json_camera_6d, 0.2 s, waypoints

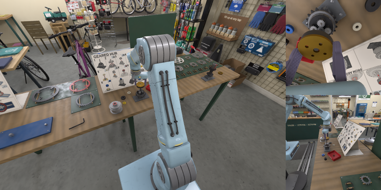R -46 -81 787, -1 71 70, -100 -1 0, 57. Camera 640, 0 -71 -71
{"arm": {"position": [-0.046, -0.081, 0.787], "rotation": [-0.006, 0.704, -0.710, -1.000, -0.009, 0.000], "gripper": 0.057}}

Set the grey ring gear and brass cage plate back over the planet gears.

{"arm": {"position": [-0.045, -0.075, 0.789], "rotation": [0.098, 0.701, -0.706, -0.995, 0.065, -0.074], "gripper": 0.048}}
